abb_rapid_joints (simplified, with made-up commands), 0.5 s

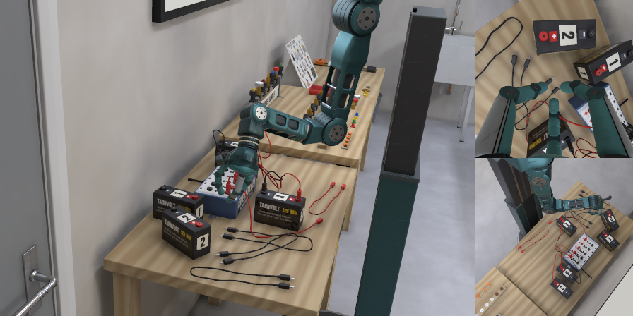R joints -40 0 111 30 -87 103, 344 264 164, 30 5 -95, 42 -90 9, 27, tips 0 -22 152, 19 11 152, -19 11 153. Torso joints 836. Base. Camera -56 1632 888, 25 -89 -39, -95 -30 6
MoveAbsJ [-40.0,0.5,110.7,30.0,-86.9,103.2], v10, fine, tool0;
g_MoveTo 26.6;
Set_thumb [0.0,-21.5,151.9];
Set_index [18.8,10.9,152.2];
Set_middle [-18.7,10.8,152.6];
Set_torso [835.7];
Set_base [0.0,0.0,0.0];

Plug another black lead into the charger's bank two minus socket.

MoveAbsJ [-40.1,0.7,111.4,30.0,-87.6,103.7], v100, fine, tool0;
g_MoveTo 26.4;
Set_thumb [0.0,-21.6,152.1];
Set_index [19.0,10.8,152.4];
Set_middle [-19.5,11.3,152.3];
Set_torso [788.5];
Set_base [-0.1,0.0,0.0];
